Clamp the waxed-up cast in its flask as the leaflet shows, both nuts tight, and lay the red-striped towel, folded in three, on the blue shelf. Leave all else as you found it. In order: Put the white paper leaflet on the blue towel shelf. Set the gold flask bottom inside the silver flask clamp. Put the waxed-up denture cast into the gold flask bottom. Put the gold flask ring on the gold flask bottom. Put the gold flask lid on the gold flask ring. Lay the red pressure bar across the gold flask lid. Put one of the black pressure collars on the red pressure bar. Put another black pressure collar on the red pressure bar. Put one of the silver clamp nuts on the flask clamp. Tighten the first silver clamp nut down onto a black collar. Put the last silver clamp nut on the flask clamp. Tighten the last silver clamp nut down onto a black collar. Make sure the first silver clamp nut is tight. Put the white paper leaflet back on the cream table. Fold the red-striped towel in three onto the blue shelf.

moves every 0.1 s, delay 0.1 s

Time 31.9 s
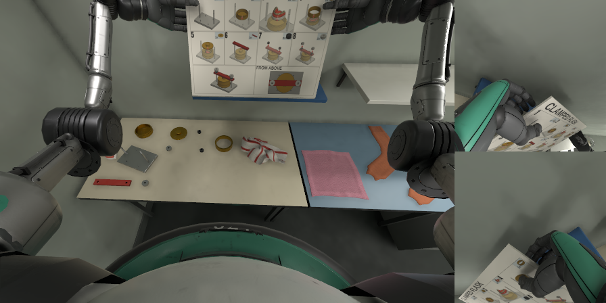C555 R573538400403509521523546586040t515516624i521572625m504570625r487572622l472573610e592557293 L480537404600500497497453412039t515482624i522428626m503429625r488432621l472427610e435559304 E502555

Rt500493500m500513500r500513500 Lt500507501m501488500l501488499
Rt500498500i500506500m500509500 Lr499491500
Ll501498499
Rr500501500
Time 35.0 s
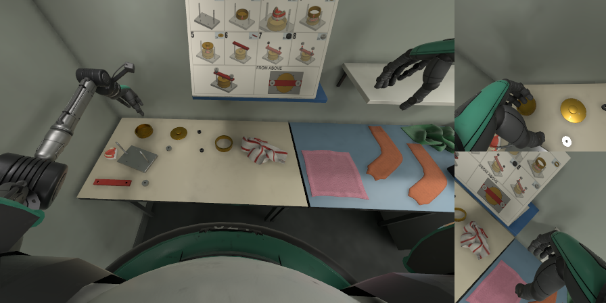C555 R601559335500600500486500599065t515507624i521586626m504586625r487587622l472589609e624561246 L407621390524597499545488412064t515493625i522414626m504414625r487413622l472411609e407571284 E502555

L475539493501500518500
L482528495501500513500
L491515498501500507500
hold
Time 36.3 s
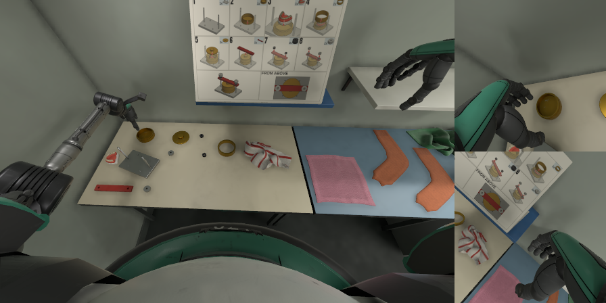C555 R601559335500600500486500599065t515507624i521586626m504586625r487587622l472589609e624561245 L396636388500600501546500411064t515493625i522414626m504414625r487413622l472411609e409575280 E502555

R499500501 B530518500
B523514500
B513508500
hold
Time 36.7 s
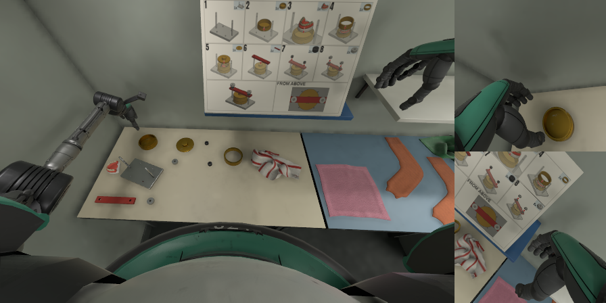C556 R602560335500600499486501599065t515507624i521586626m504586625r487587622l472589609e625560244 L396637386501600500546499411064t515493625i522414626m504414625r487413622l472411609e410575278 E502555

hold
hold
hold
hold
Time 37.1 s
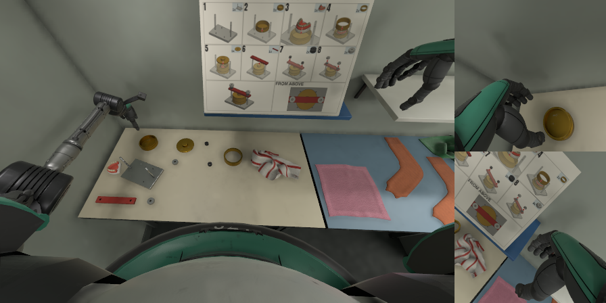C555 R601559335500600500486500599065t515507624i521586626m504586625r487587622l472589609e623561247 L396636388500600500546500411064t515493625i522414626m504414625r487413622l472411609e408575282 E502555

hold
hold
hold
hold
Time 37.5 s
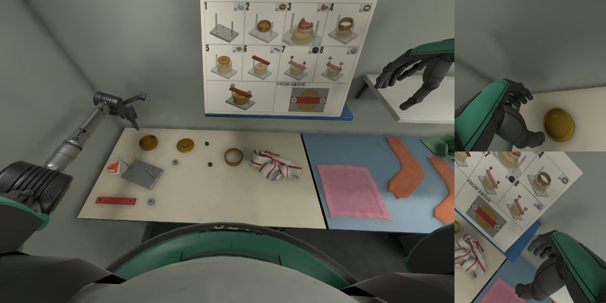C556 R601559335500600500486500599065t515507624i521586626m504586625r487587622l472589609e624561246 L396636387500600500546500411064t515493625i522414626m504414625r487413622l472411609e408575280 E502555

R501501499 L500500499
R500507500e500507500 L500507500e504511500
R499516501e500516501 L500517501e508523499
R499524501e500524501 L500526500e509532500
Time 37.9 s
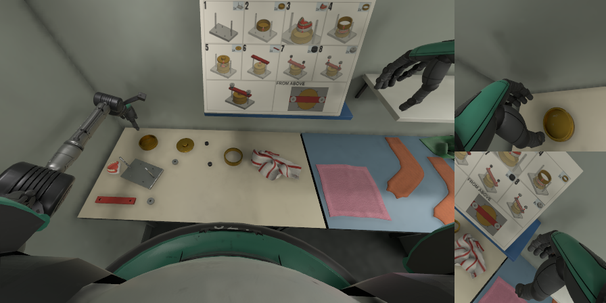C555 R602560335500600500486500599065t515507624i521586626m504586625r487587622l472589609e624560246 L396637387500600500546500411064t515493625i522414626m504414625r487413622l472411609e409575281 E502555

R500526500e499526500 L499526500e508532500
R500524500e499525500 L500524499e507530500
R500521499e500523501 L500521500e506527500
R500516499e501520503 L500516500e505527500
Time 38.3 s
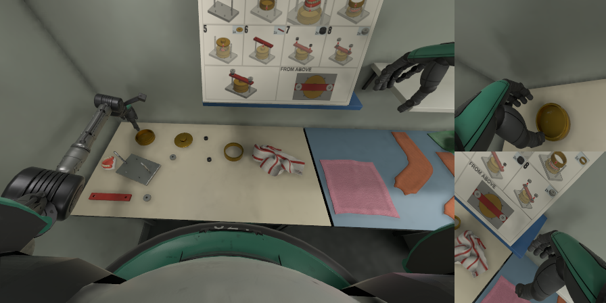C556 R601561334500600500486500599065t515507624i521586626m504586625r487587622l472589609e623561245 L396638386500600500546500411064t515493625i522414626m504414625r487413622l472411609e412578280 E502555

R500508499e502513503 L500508500e504522499
Le503511500
hold
hold
